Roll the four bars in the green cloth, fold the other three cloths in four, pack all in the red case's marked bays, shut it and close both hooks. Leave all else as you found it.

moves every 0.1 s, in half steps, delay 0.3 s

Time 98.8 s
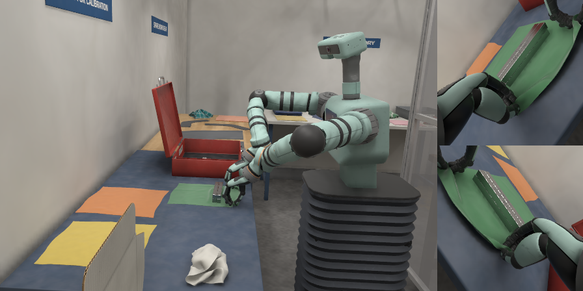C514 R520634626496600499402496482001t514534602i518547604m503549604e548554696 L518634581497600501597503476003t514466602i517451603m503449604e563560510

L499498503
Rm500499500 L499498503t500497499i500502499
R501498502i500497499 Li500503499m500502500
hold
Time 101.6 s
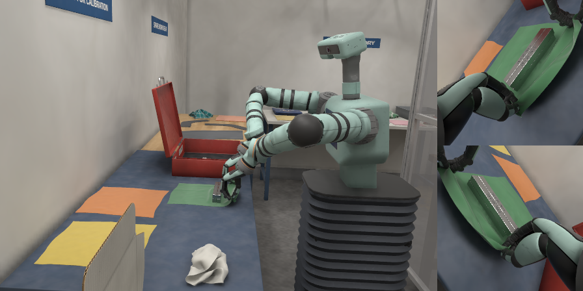C514 R518628626505600500402505482000t513535603i517547604m503547604e548550697 L516628581505600499597495476000t513464603i517453604m504454604e561553512

Ri500495498
R501496502i500495498
R496492501502500495500i500494498 L496492501498498494500
R490486502503502490500 L490486502498498490500
R483484500503502486500t500507498 L484484504497498486500
R480482499503502481500m501497499 L483484505495498483500
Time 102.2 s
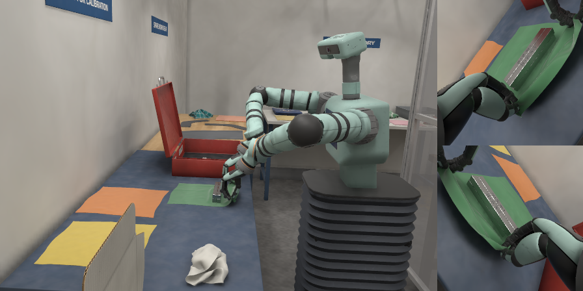C514 R518628626505600501402505482000t513535603i518547605m503546605e548549697 L516628581505600499597494476000t513464603i517453604m504454604e561553512

R478484500503502480500 L480484504494498481500
R478486500503502480500t500508497i499494498 L480486504494498481500
R477488501503502480500 L478488504496498478500
R477490501504504479500 L478490504496498478500
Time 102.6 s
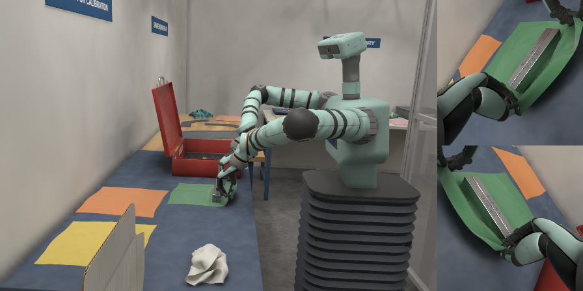C514 R514626626516599503403516484000t513534604i518547605m503546605e548548695 L513626581515599497596484478000t513464603i517453604m504454604e559550515

R477496501504504479500 L478496504496498478500
R477500501503502480500 L480498504494496481500
R477502501501502480500 L480500504494496481500
R477502503501504482500 L479500502497496482500
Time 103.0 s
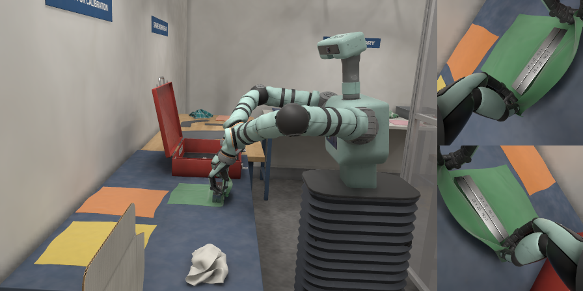C514 R509623626534594505407534487000t513534604i518547605m504546605e547548691 L507624582534594493592466481000t513464603i517453604m504454604e554548521

R482504503502504484500 L482500503498496484500
R486502501501502487500 L486500503497498488500
R492500501 L494500502498500494500
hold
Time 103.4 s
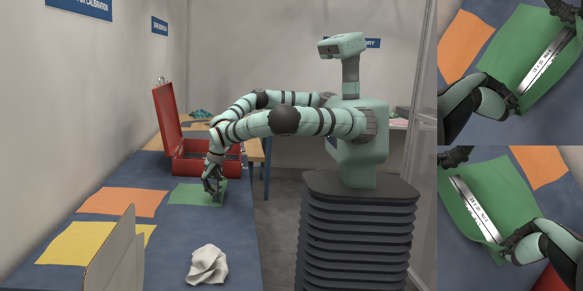C514 R504624626547588506412547489000t513534604i518547605m504546605e546552685 L503624582546588492587453484000t513464603i517453604m504454604e550549528

L503496501
L503496501500498500500
hold
hold
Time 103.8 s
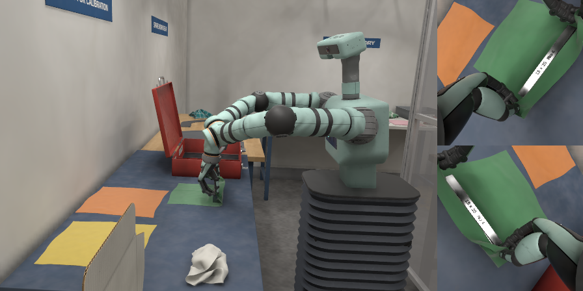C514 R502625626552585506415552490000t513534604i518546605m504546605e546554681 L502625582552585491584447485000t513464603i517453604m504454604e548550532

R497496503501500497500
R491496506 L500498500499500498500
R490496506
R488498507499500498500 L500498500499500498500
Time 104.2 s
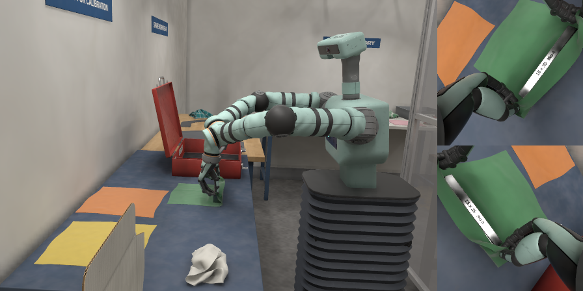C514 R502625626552585506415552490000t513534604i518546605m504546605e546554681 L502625582552585491584447486000t513464603i517453604m504454604e548550532

R486502508 L500498500499500498500
R488504507501500497500 L500498500499500498500
R490506506 L500498500499500498500
R491506506 L500498500499500498500
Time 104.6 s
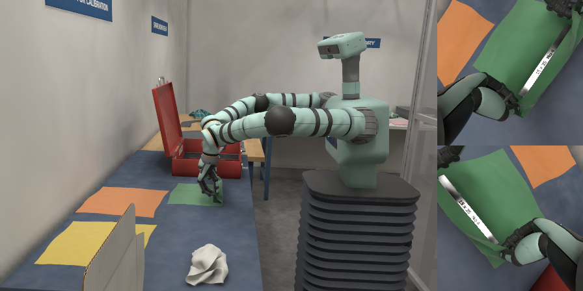C514 R499625627554584506417554490000t513534604i518546605m504546605e546555678 L501625582553584491583446486000t513464603i517453604m504454604e547551532

R497504503 L502498499
R501500504
R503496503500500500500m500497499
hold
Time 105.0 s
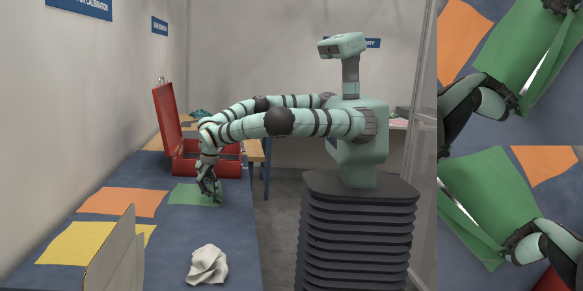C514 R496627628555583506417555491000t513534604i518546605m504546605e547558675 L501625582555583491582445486000t513464603i517453604m504454604e547551533

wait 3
Li500505499
Lt501496499
L501496502i500504499
Lt500498499i500502499m499500500
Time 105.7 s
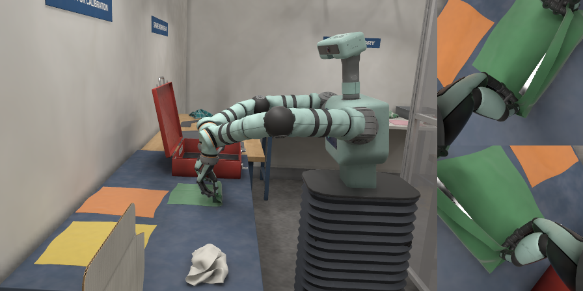C514 R496627628555583506417556491000t513534604i518546605m504545605e547558675 L501625581555583491582445486000t513464603i517453605m504454604e547551533

L501496502t500504501i500498500m499497501
Lt500508501i500495501m500494501
Lt500508501m500495501
hold
Li500498500m500498500
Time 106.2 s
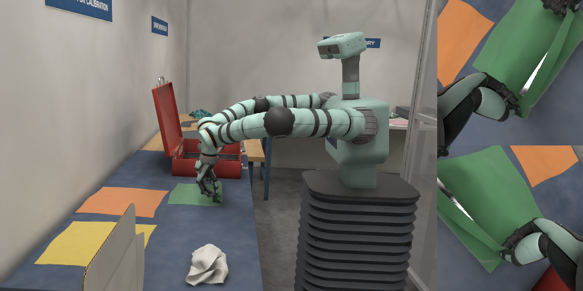C514 R496627628555583506417556491000t513534604i518546605m504545605e547558675 L501625581555583491582445486001t513466603i517453604m503452605e547551533

L502496499t500504500i500497500m500497500
L500496500t500502500m500498500
L499494496501502502500t500504500i500496500m500497500
L496492489501502504500t500502500i500498500
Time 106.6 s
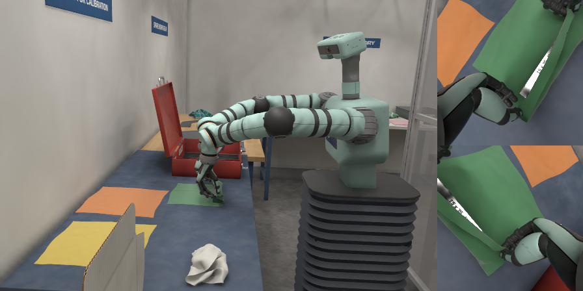C514 R496627628555583506417556491000t513534604i518546605m504545605e547558675 L500625581555583491582445486013t513473604i517448605m503448605e547551533

L493490481501502508500t500503500i500497500m500497500
L489488478502502510500
L491488478502502510500t500502500m500498500
L493490481502500510500
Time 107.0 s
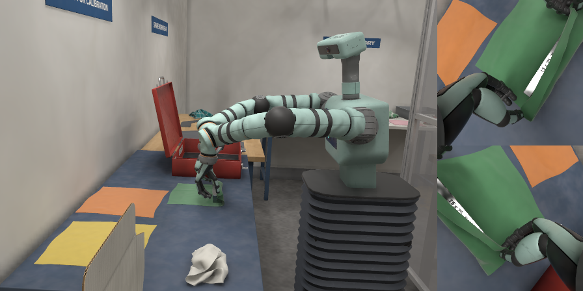C514 R496627628555583506417556491000t513534604i518546605m504545605e547558675 L499625579553584491583446485019t513477604i517444605m503445605e548551532

L496492489500500506500
R503498503
hold
hold
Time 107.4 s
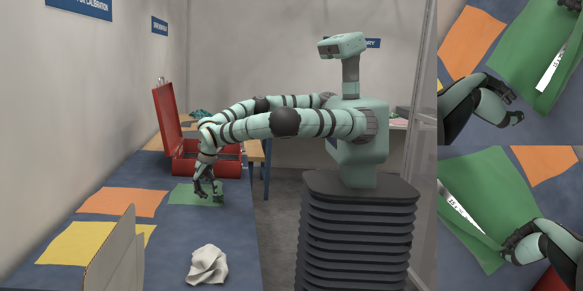C514 R496627628555583506417556491000t513534604i518546605m504545605e547558675 L497623575546588492587453484023t513478604i517443605m503443605e550550528

hold
hold
hold
L503498503
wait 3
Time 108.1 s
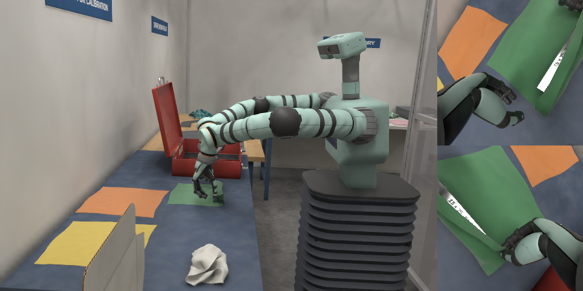C514 R496627628555583506417556491000t513534604i518546605m504545605e547558675 L496623575546588491587453483023t513479604i517443605m503442605e550550527

Rm500498499 L494494502500500506500
Rt500503499i500498499m500501500 L484492504501500514500
R503498501t499496500i500503500m500505500 L478492504503500518500
Rt499495500 L474494506503500518500
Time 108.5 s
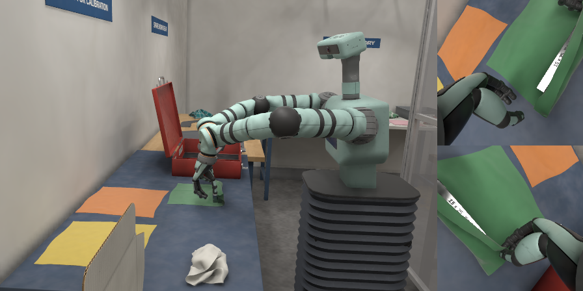C514 R496627628555583506417556491000t513534604i518546605m504545605e547558675 L496623575546589491587454483023t513479604i517443605m503442605e550550527

Rt499489501i500509501m500509500 L472494505504500520500
R502496506t500495501i500504501m500503501 L470494506504500520500i500501500
R499492513500500504500t500493500i500506500m500506500 L469496508504500520500m500501500
R496488523497500510500t500497500i500502500m500502500 L465498510504500520500e491508514
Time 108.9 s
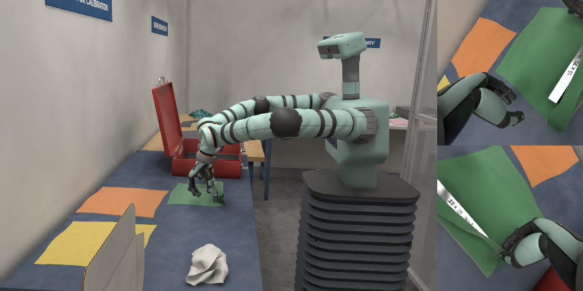C514 R496627628555583506417556491006t513531604i518549605m504549605e547558674 L490623576534594493592466482024t513479604i517443605m503442605e550551527

R493486531498500516500t500495500i500504500m500505500 L462500513503500518500
R490486530497500519500 L460502514503498518500
R481490518497502520500 L460504514503498518500t500499500
R473494507497502525500t500499500m499500500 L460506514503500518500
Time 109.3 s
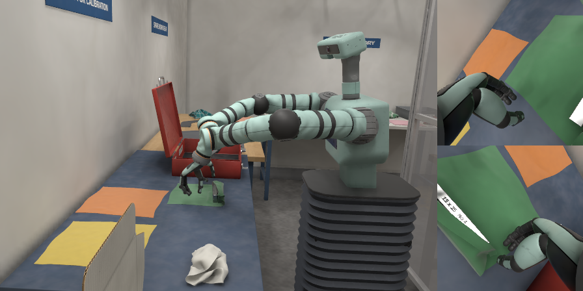C514 R495626630552585506415553490018t512524604i518555605m504555605e546557678 L483623577522598496596478482023t513479604i517444605m503443605e550552528

R461496500496500527500 L462508513503500518500
R454498499497498529500t500501500m500499500 L467506513502498516500
R451500500497500531500 L475506512503498514500
R449500501496500532500i500499500 L483508511503500512500
